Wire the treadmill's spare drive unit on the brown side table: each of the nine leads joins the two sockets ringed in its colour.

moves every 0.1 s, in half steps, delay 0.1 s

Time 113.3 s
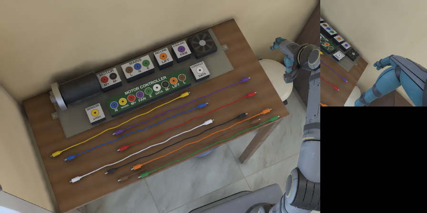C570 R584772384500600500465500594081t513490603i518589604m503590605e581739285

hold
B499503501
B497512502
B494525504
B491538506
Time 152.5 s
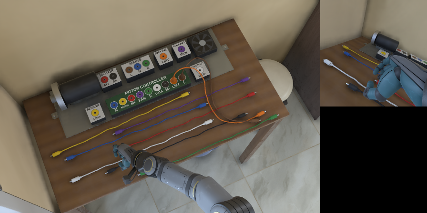C570 R459842324456588481457499590011t514523590i514556591m505536562e540754273

R497524490496502503500
hold
hold
R500500502
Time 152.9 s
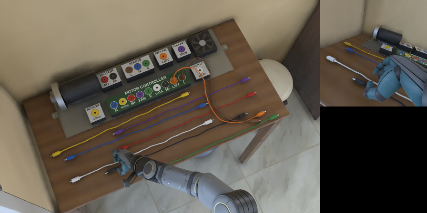C570 R458847322455587479458500591011t514523590i514556591m505536562e541757275

hold
R494508499504498501500
R481520493511496505500
R472534488515494508500e538568543
R470544488520492511500e548590552
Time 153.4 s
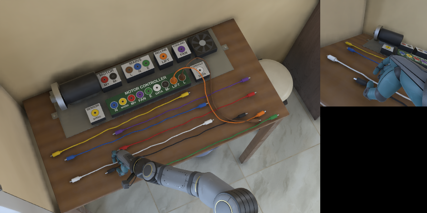C570 R455849321453587482457495590011t514523590i514556591m505536562e544761279

R478546491518494510500e545592546
R487542496
R495530497
hold
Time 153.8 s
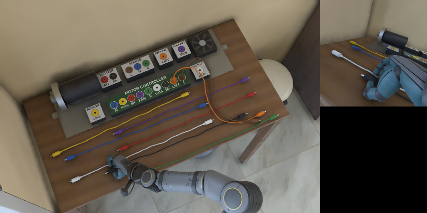C570 R452856320450586487455487588011t514523590i514556591m505536562e549774285

R500506500
hold
Rt499499502
hold
Rt499501502i500498501
Rt500504501i501496501
Ri501495500
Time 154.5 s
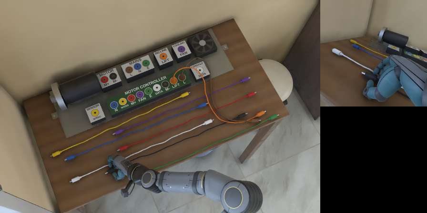C570 R452857320450586487454487588008t515525590i515554592m505536562e549774285

R498502502i500495500
Ri500495500
Rt499501501i500497500
R500502502t499499499i501498498
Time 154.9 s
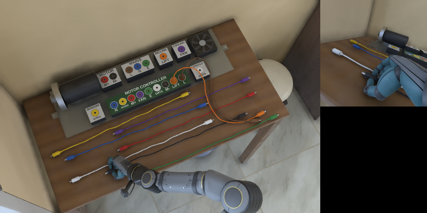C570 R452857320450586487454487588003t516527590i515550592m505536562e549774285

Rt499504497i501494496m500500498
Rt500509495i502490494m500500497
Rt500510496
R500498502t500507498i501493497m500500497
